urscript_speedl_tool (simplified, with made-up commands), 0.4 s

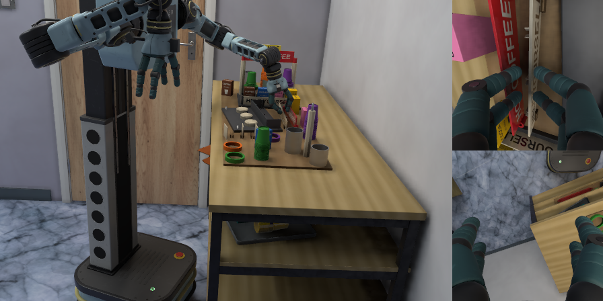R -152 311 1140, 0 100 0, 35 0 94, 112, tips 19 -66 131, 19 66 131, -19 66 131, -19 -66 131. L 263 560 1814, 34 94 1, -94 34 -1, 13, tips 19 15 131, 19 -15 131, -19 -15 131, -19 15 131. Base. Camera 619, 2 39 92, 100 -6 0

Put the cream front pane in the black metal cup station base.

right: speedl(in_tool([0.000, 0.001, 0.000, 0.00, 0.00, 0.00]), a=5)
right: rq_move(0)
right: set_thumb([0.000, 0.000, 0.000])
right: set_index([0.000, 0.000, 0.000])
right: set_middle([0.000, 0.000, 0.000])
right: set_ring([0.000, 0.000, 0.000])
left: speedl(in_tool([0.000, 0.006, 0.016, 0.00, 0.00, 0.00]), a=5)
left: rq_move(224)
left: set_thumb([0.000, 0.000, 0.000])
left: set_index([0.000, 0.000, 0.000])
left: set_middle([0.000, 0.000, 0.000])
left: set_ring([0.000, 0.000, 0.000])
set_base([0.000, 0.000, 0.000])
